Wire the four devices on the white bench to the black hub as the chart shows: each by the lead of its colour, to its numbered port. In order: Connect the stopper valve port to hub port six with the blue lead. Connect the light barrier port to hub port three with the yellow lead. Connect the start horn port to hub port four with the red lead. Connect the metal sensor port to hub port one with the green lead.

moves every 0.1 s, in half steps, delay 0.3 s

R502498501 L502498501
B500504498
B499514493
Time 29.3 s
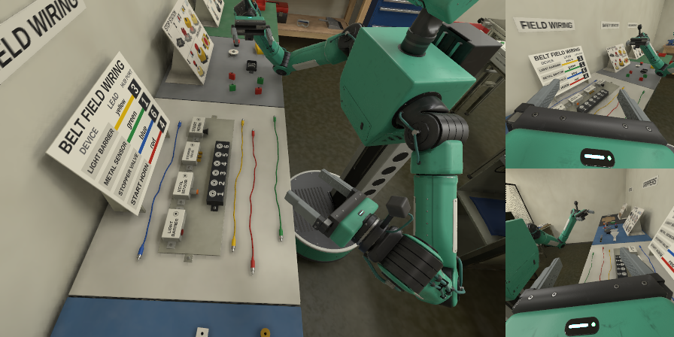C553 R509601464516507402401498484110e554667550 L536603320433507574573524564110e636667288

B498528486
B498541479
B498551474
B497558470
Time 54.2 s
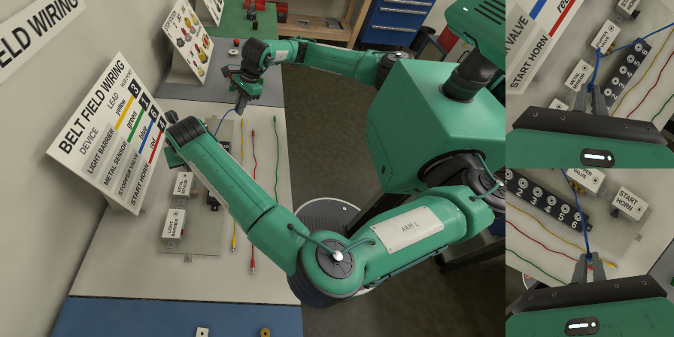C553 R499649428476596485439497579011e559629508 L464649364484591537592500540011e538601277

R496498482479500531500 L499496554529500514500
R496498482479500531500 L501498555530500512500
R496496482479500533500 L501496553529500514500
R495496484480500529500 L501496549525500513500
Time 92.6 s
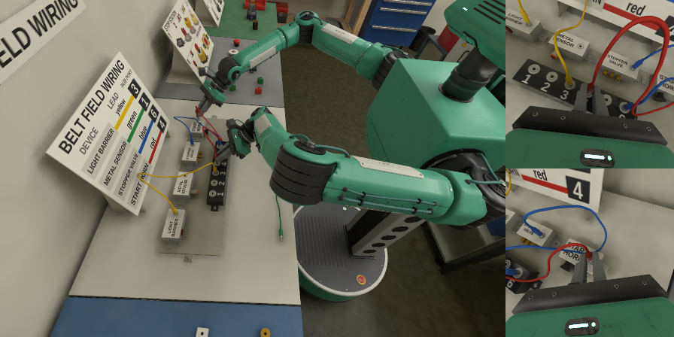C553 R456669447441571461445500583011e564608516 L482671388431571483476501597011e531589315

R502498501 L503500499
R502500501 L503502499
R502504501 L503508499
R502508501500498500500 L501512498
R501512498 L501514498
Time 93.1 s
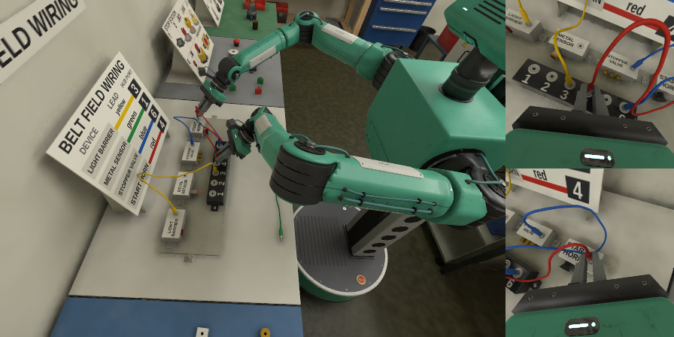C553 R456670447441571461445500583011e564608516 L482671388431571483476501597011e531589315

R501516498 L501516498
R501522498500500500500 L501520498
R501526498 L501524498
R501526498 L501526498501500496500
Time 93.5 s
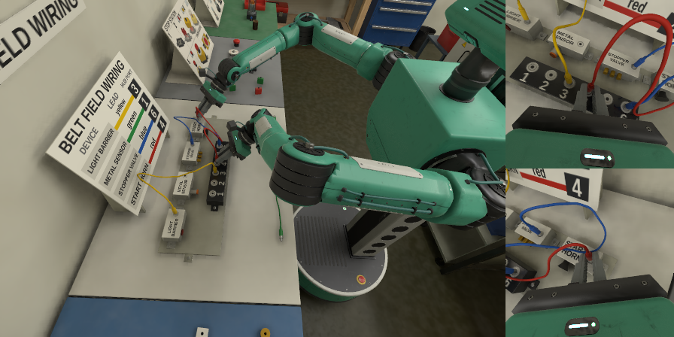C553 R456671447441570460444500583011e564609516 L482673388431570483476500597011e531590316

R501528498 L501522498
hold
L501520498
hold
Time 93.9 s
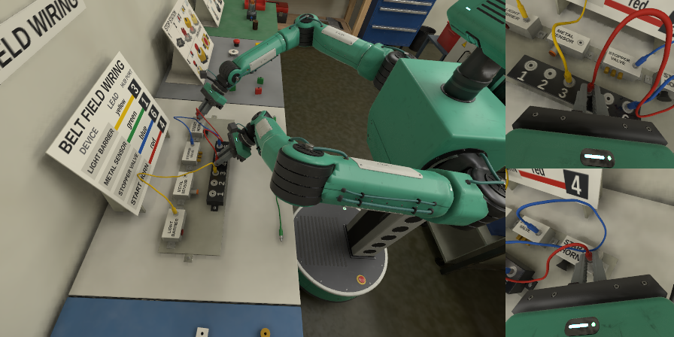C553 R456673448440569460444500583011e564610516 L482674388430569483476500597011e531592316

hold
R501508496 L501506498
R501496498 L501496498
R501494496 L501494498
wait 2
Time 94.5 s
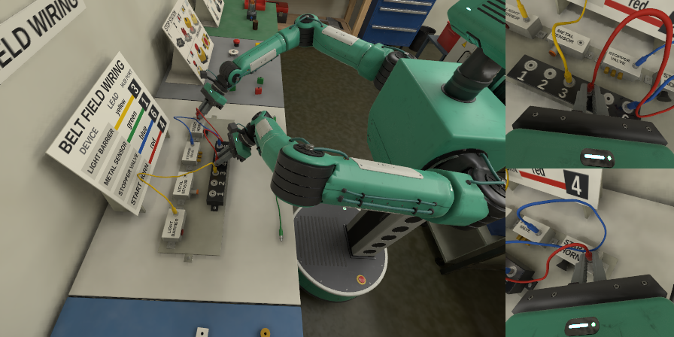C553 R456673447440569460444500583011e564610516 L482674388430569483476500597011e531592316

R503494497499500502510 L503494499499500502510
hold
R503494499
R503498499 L503498497
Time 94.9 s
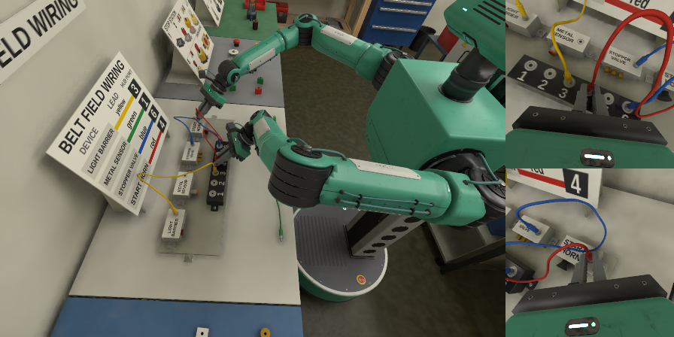C553 R456673447442571460444501583011e564610516 L482674388432571483476500597011e531591315

R504496499 L505496497
R509490503 L513488500e503488505
R520476511 L524476504
R530462518 L540462507500502500500
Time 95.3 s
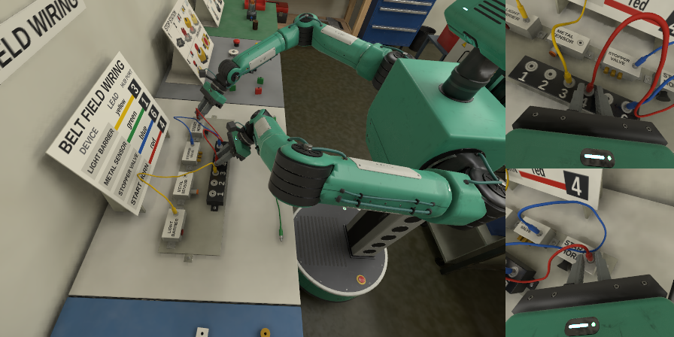C553 R456672447441570460444501583021e564610516 L482673388431571483476501597021e531591316

R541452524502500501500 L549458504497504497505
R548446528503500499500e541472530 L550462495492508491500
R548450526505498497505 L543476485488514486500
R548462522509494497500 L534490473485520482500
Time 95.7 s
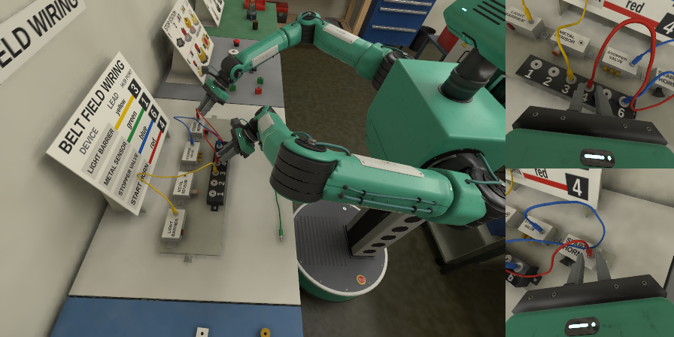C553 R460668450441570460444501583021e568608519 L486669389431571483477501597021e532587316

R546478513515490492500 L530500468481524481500
R546494507520488490500 L528502465480524479500
R545502504525486489500 L528504465480524479500e506482475
R545506504527486490500 L529504463480524479500
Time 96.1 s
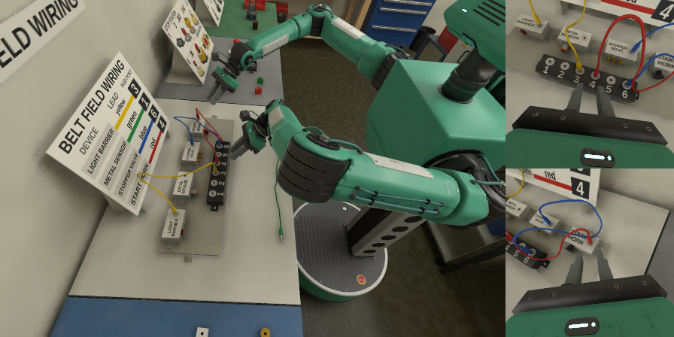C553 R470658455443572461442498582026e577603526 L496664386436575484487510599026e533581311

R546506502527486490500 L529502463480524479500
R546508502527484488500 L529504463480524479500
R546506502527484488500 L529504463480524479500
R546506502527486488500 L529504463480526479500
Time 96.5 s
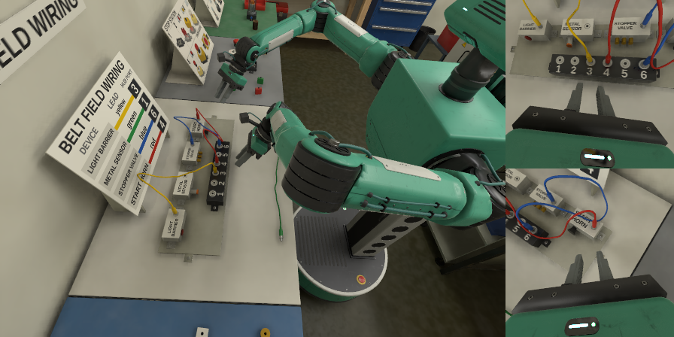C553 R479658457452582469434490575026e579599527 L501664379445582483508526596026e535577306

R546506502527486488500 L529502463480524479500
R545504504527484488500 L529500463480524479500
R545506504527484488500 L527502463480524479500
R545506504525486487500 L529502463480524479500
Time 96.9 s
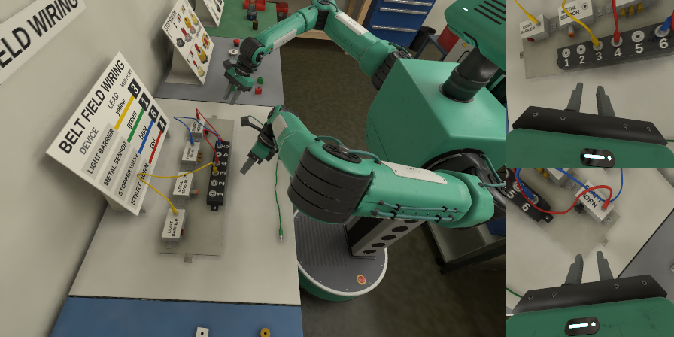C553 R489661457462591481425482564026e579597526 L507666372455587479531537588026e536575300

R546506502527486488500 L529502463480524479500
R545504504527486490500 L528502461479524480500e506488494
R545504504527484490500e484480484 L528502461479526480500e506490494
R545504504527484488500 L529500463480526479500
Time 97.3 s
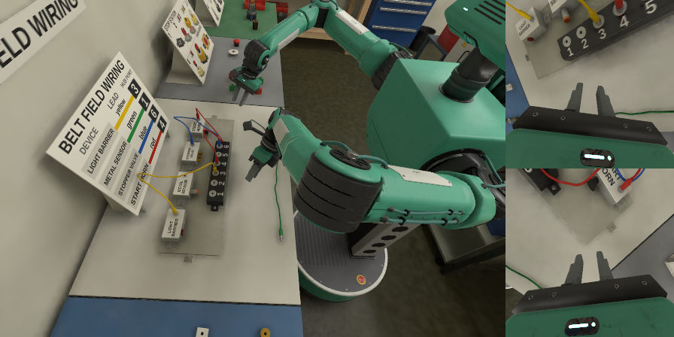C553 R498662458472596495417478551026e577594525 L513666364464590473552543574026e538573297

R543504504527486488500 L530500461480524479500
R544502502527486488500 L528500461480524479500
R545502504527484488500 L527502463480524479500
R543502504527484488500 L527500463478524478500
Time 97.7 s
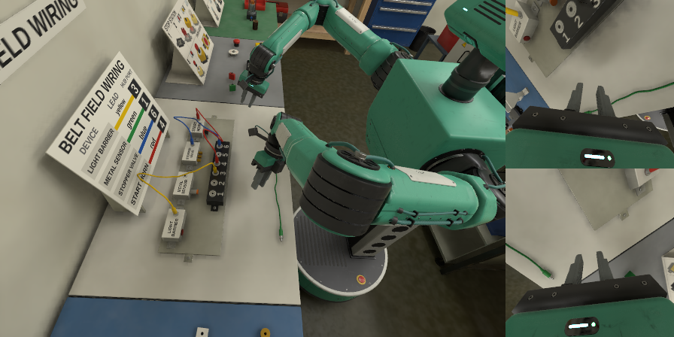C553 R507664460479597511410477537026e575590522 L518667356472590466571543556026e539571294

R543502504527486490500 L527500463479524480500
R543502504527486490500 L528500461480524479500
R543502504527486488500 L528500461480524479500
R542502501527486488500 L527498463479524480500
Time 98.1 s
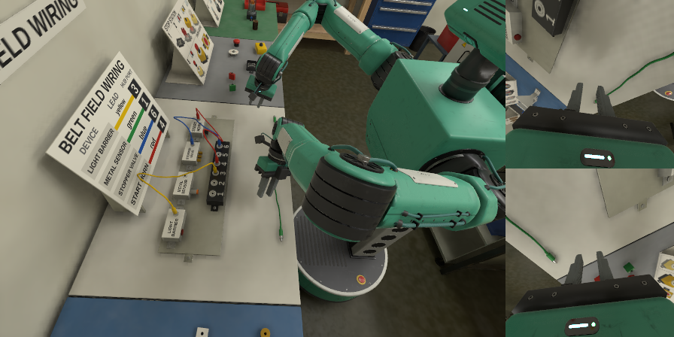C553 R517665461486594531404480520026e570587518 L524667348480587455587537532026e540570293

R541500503525486487500e474484470 L527500463479524480500
R543502504525484487500 L527500463480526479500
R543500504527484490500 L527498463480524479500
R542500501527486490500 L525498462480524479500
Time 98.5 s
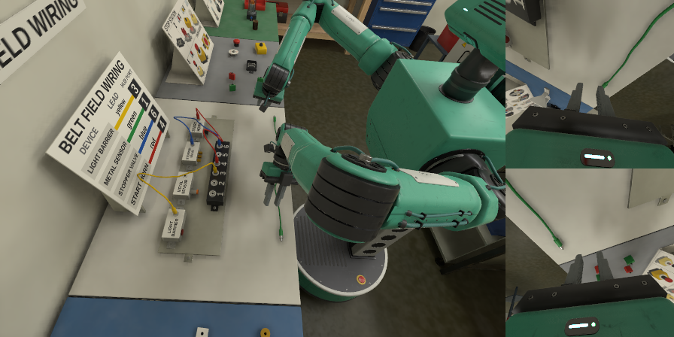C553 R525666461490589545402484508026e567586515 L529667341483583447595528513026e540570292

R539500502525486489500 L525498464479524480500e499494508
R535502501522488490500 L521500467483520482500e499496508
R529500501517490493500 L518498477485516487500
R519500500512494496500 L512498483490510491500
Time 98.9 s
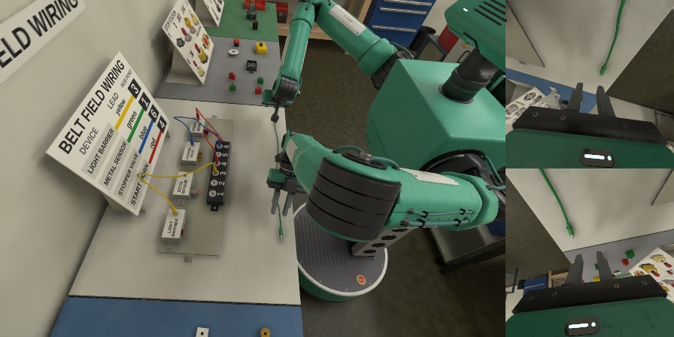C553 R534667462491579560400493494026e561583509 L534667333485577438599513492026e541570292

R511498499508498496500 L508498490496506494500
hold
hold
hold
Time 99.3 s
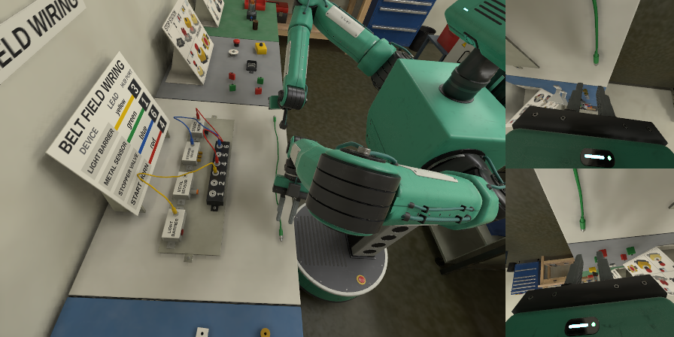C553 R540667463490571569401500486026e557583503 L538667327485571431598500479026e541569294

hold
hold
R502510501 L503510499
R504524501 L504524495500498500500
R504544501 L503544492
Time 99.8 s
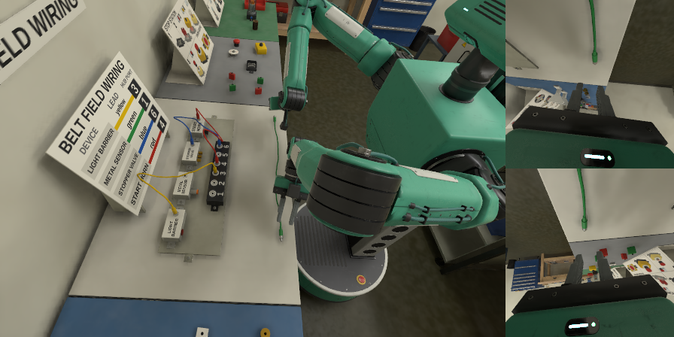C553 R540667463491571570401501486026e556583503 L538667327485571431598500478026e541568293

R502556501500502500500 L501556490500496500500
R502554501 L503554491
R504546499 L503546492
R504536499499500502500 L503536497
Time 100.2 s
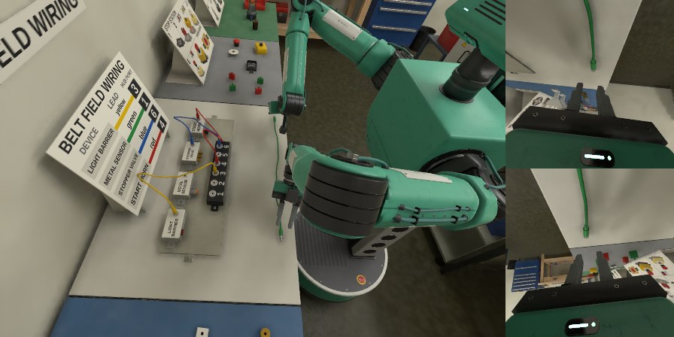C553 R540674463491571570401501487026e555586502 L538674326486571431598500479026e539572294

R503526499 L503526499
R501516498 L503518499
R503510499 L503512499e496522494
R503504499 Le498518493
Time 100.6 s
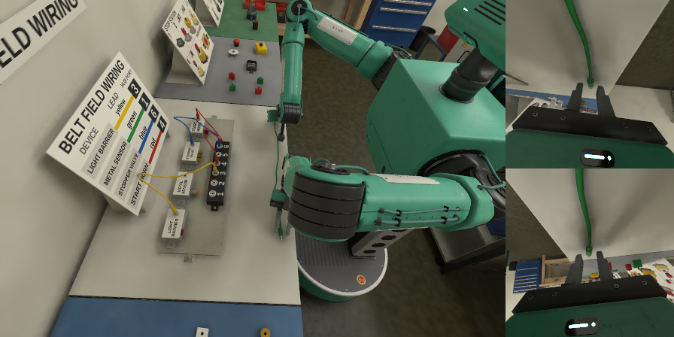C553 R540683464492571570401501488026e552593500 L538683325486571431598500480026e536580296

hold
hold
hold
R503498499498500499474 L503500499502498501474
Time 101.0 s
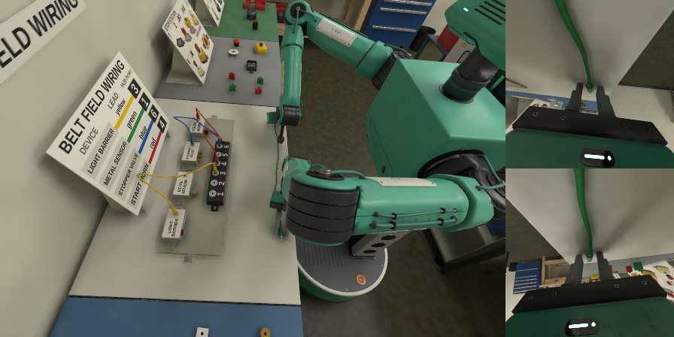C553 R540686464492571570401500488026e551595500 L538685325486571431598500480026e535583296

L503498499
R503498499500500500500
L500498500
hold
hold
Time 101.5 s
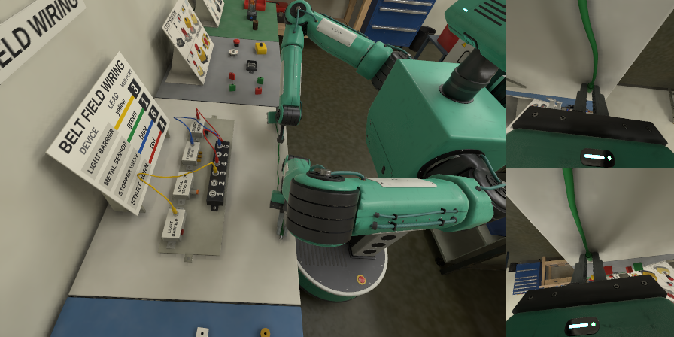C553 R540686464492571570401501488011e551595500 L538685325487571431598500481011e535584295

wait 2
R501488496 L502490501
R500478494 L501480504
R499464485497502501500e501476496 L501466511502498501500
R495454477495506503500e502470494 L500456513505494504500
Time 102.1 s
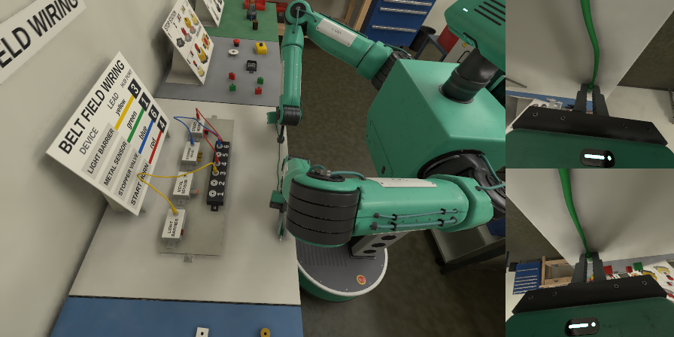C553 R540685463492571570401501488011e551594500 L538684325487571431598500481011e535583295

R489448471490512505500 L496452513511488506500
R483450467485518508500 L490456511516482508500
R476452463480522508500 L487462508521478507500
R473456460478526510500 L487468506523474508500
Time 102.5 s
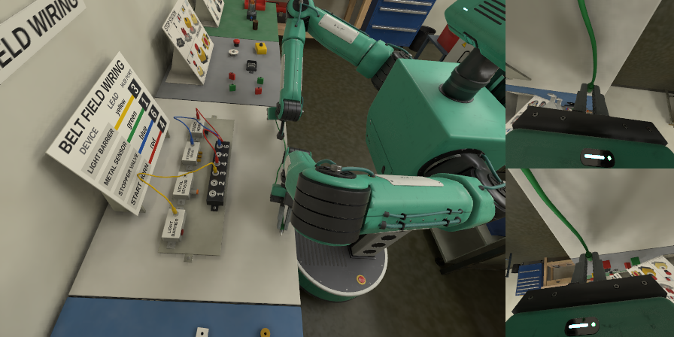C553 R539678460493573568400499491011e552590500 L538677328487573433599502484011e536579294

R471458459475526511500 L485468506524474510500
R473460462475526511500 L485468506524474510500
R473458462477526511500 L485468508524474510500
R471458461478526510500 L483468507524474510500
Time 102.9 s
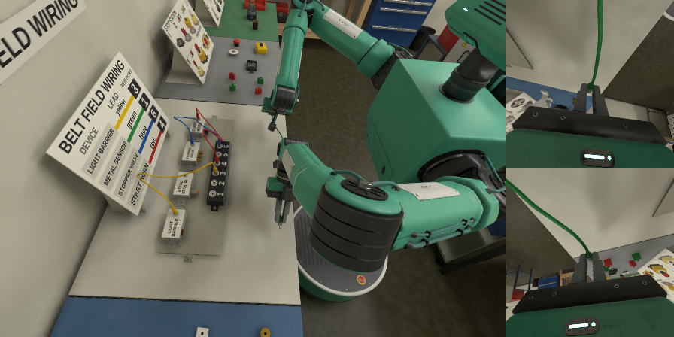C553 R533667451499583556401491511011e555585502 L534669330494583445599510504011e542573282

R469458458475526511500e504486499 L483468507524474510500
R469458458475526511500e504486499 L483470507524474510500
R471458459477526511500e503490499 L485468508524474510500
R471458461477526511500e501494498 L485466508524474510500
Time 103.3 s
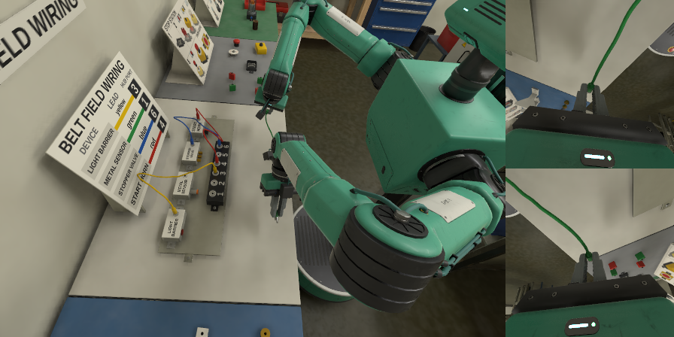C553 R527659444502590543405488529011e556584502 L531663331497591458596514523011e547572274

R469458458475526511500e502492501 L482466509524474510500
R469458460475524511500 L482468509525474508500
R471458461477524511500 L482468509525474508500
R469456458475526511500 L480466508524472510500
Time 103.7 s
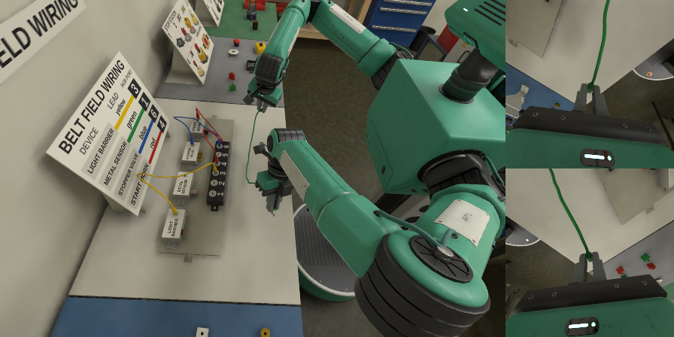C553 R519649434500597524415488552011e557580502 L526656333497597476588514546011e554571263

R469456458475526511500 L483466507524474510500e526498471
R469456460475526511500 L482466509524474510500
R467456460477526511500 L480466508524474510500
R465460459477524513500 L480466508523476512500
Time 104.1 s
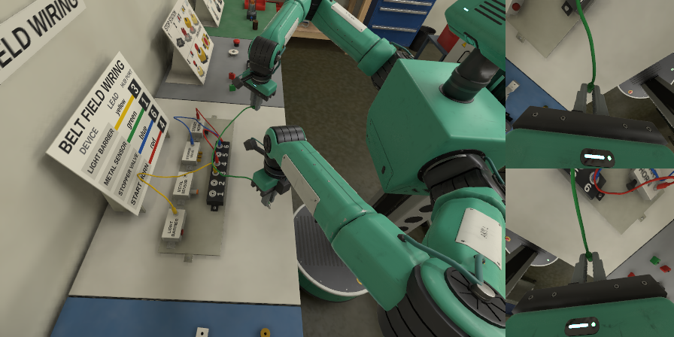C553 R511640425495600507427492568011e557579502 L522649335494600493576509564011e559572255

R463468454476518515500 L476472509525480514500
R457476450477514520500 L473480510523486518500
R452486446477508524500 L470490509522492522500
R447494443478504529500e487508487 L470496509523496526500
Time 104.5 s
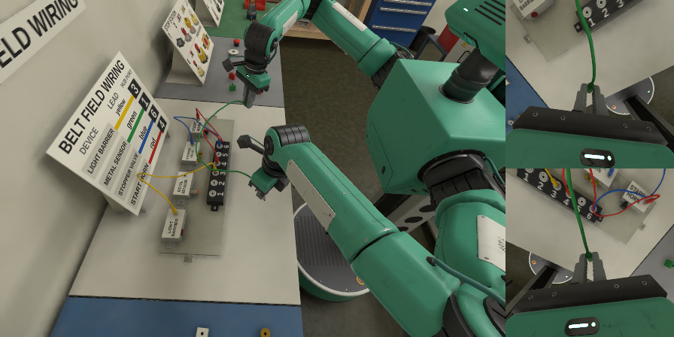C553 R503632416486599492441498581011e556578501 L517642337486599509563502578011e565573249

R445500442477500530500 L467498510522498528500
R446500440479500533500 L467498510522500530500
R443500441479500533500 L465498510523500533500
R445498442479500531500 L468498508522500530500
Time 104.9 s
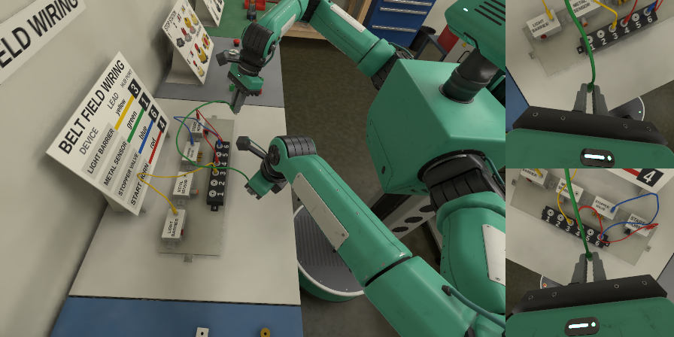C553 R493630406470593479444501583011e554579498 L511641339470593522559500581011e568576245

R450498446480498529500 L472498510520500528500e513524481
R460500455483498526500 L474498508517500525500e509520486
R472498470487500519500 L483498507511500516500e503520491
R485498482492500512500 L492498504507500511500
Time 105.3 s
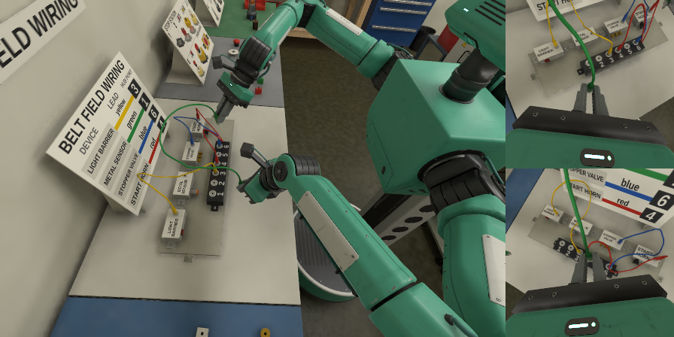C553 R480630392449578465444500583011e549584494 L503641341449578537559500581011e572584239

R494498492
hold
hold
hold
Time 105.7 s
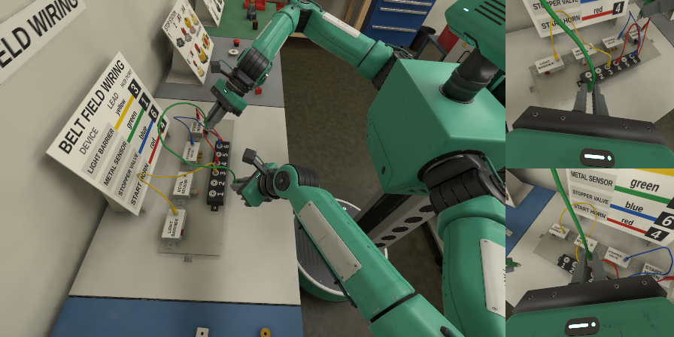C553 R475630388442571460444500583011e548587492 L500641342443571542559500581011e573587237

hold
L501498503
R503498505 L501498504
hold
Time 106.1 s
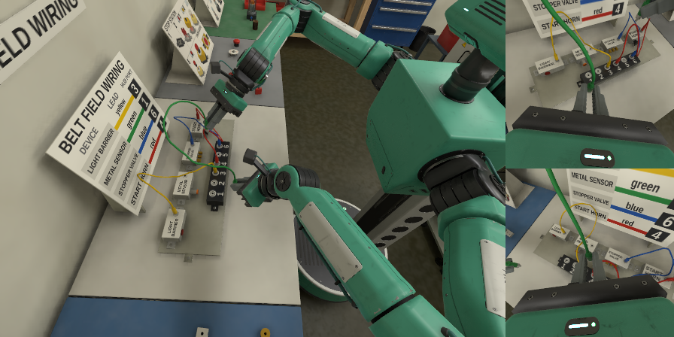C553 R475630388442571460444500583011e548587492 L500641342443571542559500581011e573587237

hold
hold
R502498501
hold
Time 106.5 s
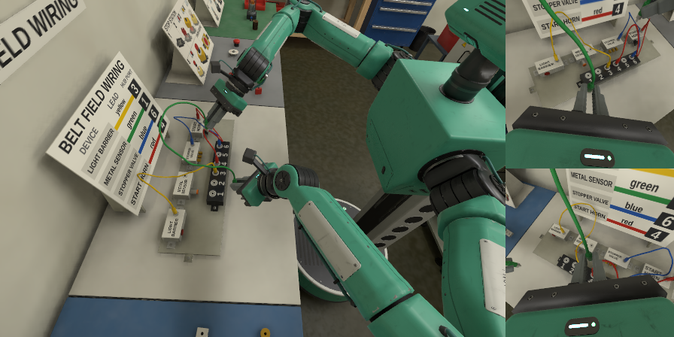C553 R475630388442571460444500583011e548587492 L500641342443571542559500581011e573587237

R502500501 L501500503
R495512496 L496508507
R487526489 L487518513
R475546481e480522472 L475534519
R464564474e474534464 L466550527501502503500
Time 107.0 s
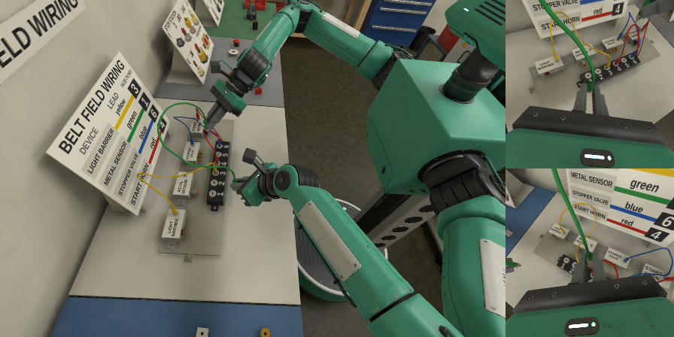C553 R475630388442571460444500583011e547588492 L499642342443571542559500581011e572587238

R459574470e470544456 L460558531
R458576469497502501500e471544453 L460560533
R459574470 L462556532
R462576469 L465554530e456530538
